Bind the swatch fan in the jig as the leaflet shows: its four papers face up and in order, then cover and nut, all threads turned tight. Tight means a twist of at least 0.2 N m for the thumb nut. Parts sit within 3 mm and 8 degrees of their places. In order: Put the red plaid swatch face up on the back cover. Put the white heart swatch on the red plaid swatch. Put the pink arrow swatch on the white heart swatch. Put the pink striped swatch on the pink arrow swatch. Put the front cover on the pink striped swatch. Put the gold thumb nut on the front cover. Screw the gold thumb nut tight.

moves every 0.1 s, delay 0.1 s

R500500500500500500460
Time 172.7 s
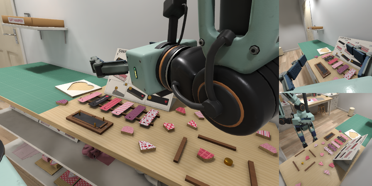C523 R497521346454508589586477546138e494436271

R498501504496499501460
R496502510489498503460
R492506520480497504460
R489511529471497504460
R486517537465500503463
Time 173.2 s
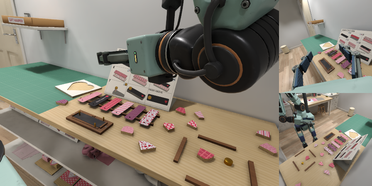C523 R494524354449529581584497554085e484430280

R483523543461503501500
R482527545461508498500
R483529545465512494500
R484530544472515490500
R485530543478517488500
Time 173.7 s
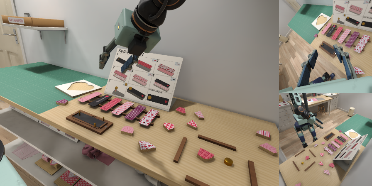C523 R485538379463576553592523532062e469425294

R487529540483518488500
R488527537490517488500
R489526533494516488500
R491523528497514490500
R493520524500512492500
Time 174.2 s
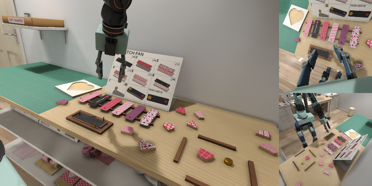C523 R478552399493590543600508499062e464427310

R494520520501511493500
R494520520502511493500
R493524524504513494500
R492529528506514494500
R492533531508515494500
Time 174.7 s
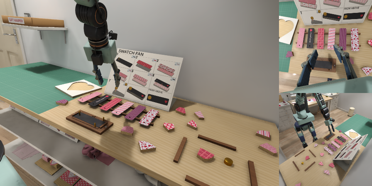C523 R475563411511588547598499479062e454431323

R492536533512515495500e469532544
R493539531513514497500e490535543
R498538523509510498500e509533536
R500532516505505500500e520528527
R501525509e521520518
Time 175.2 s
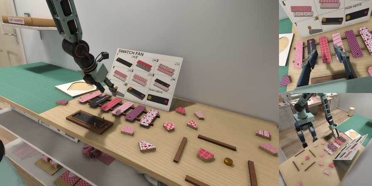C523 R470583428528577557590500457062e446450348

R502517505501500500500e518514512
R502509501e512507506
R501503499500500500500e505502501
Re502500500
hold
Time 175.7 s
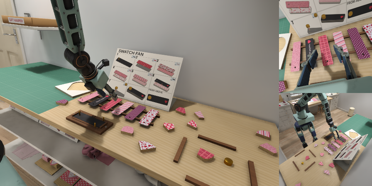C523 R471587429528576558590500456062e450454351

R500504502
R499515506500501500500e509514510
R498524509e517522515
R499526506e518523514
R499520502500500500473e512517509
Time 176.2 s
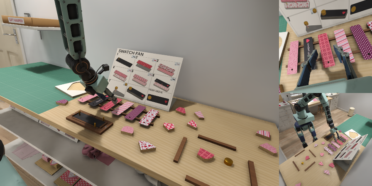C523 R470596432529577557589500455062e456462357

R499510500
hold
hold
hold
hold
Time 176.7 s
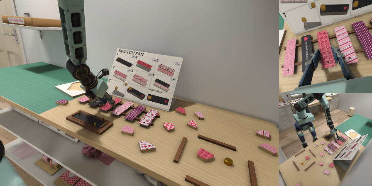C523 R470599432529577557589500455044e457464358

hold
hold
R500491499
R498481496500501500500
R493475490500505500500
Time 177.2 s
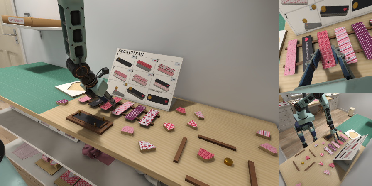C523 R470595431529577557589500455044e456461356

R490474485500511500500
R489480483500520500500
R488486482500526499500
R487492482499529499500
R489495482499530500500
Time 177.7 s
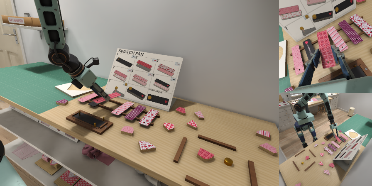C523 R464585422548576543566501425044e440454351

R490497483499530500500
R489498483499530500500
R488500483499530500500
R489501483500530500500
R490502483500529499500
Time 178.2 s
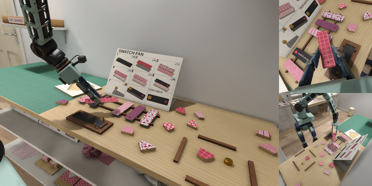C523 R458583414562577514521500402044e436459354

R489502483499529500500
R489504484499529500500
R490505484500528500500
R490507485500524500500
R491508487500520500500
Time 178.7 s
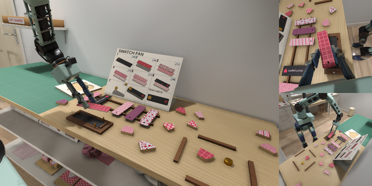C523 R452586404560577477464500407044e434471362

R494510490500513500500
R496512493500506500500
R497509496500502500500
R499504499
R500501500
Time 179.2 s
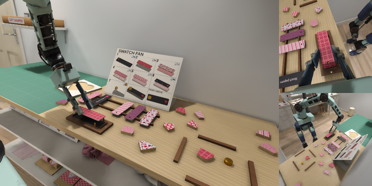C523 R449590401557577469452500412044e433475364

hold
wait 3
R500501500
R500503500
R500504500
R500504500
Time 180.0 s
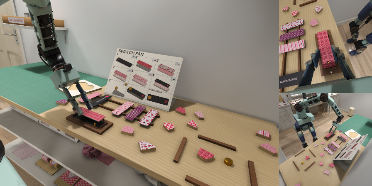C523 R449591401557577469453500412044e433476364

R500505500
R500505500
R500505500
R500504500
R500504500
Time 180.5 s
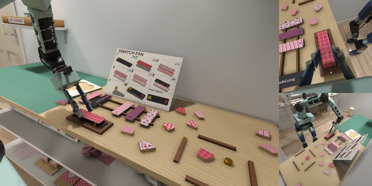C523 R450594401557577469453500412044e433478365

R499505501
R500505501
R500505500
R500505500
R500504500
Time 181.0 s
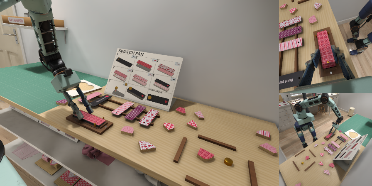C523 R449596401557577469453500412044e433480365

hold
hold
hold
R500499500500500500514
hold
hold
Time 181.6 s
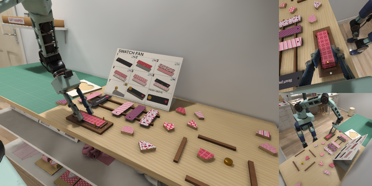C523 R449597401557577470453500412046e433480365

hold
hold
hold
R502496500
R504487500
R514479500500498500500
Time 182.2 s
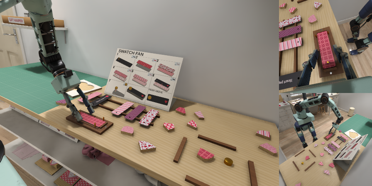C523 R450596401557577470453500412058e434478365

R528476500500496500500
R538478500500491500500
R540484501500484500500
R539489501500478500500
R536492501500475500500
